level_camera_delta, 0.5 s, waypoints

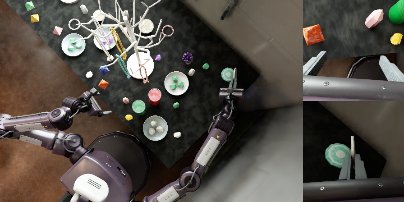R 425 1105 234, 34 45 83, 88 -47 -10, 6. L -254 1099 117, 41 90 14, 57 -13 -81, 110. Camera 1161, 0 99 12, 100 0 0

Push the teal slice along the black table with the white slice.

R467496489489498505494 L500500500500500500500
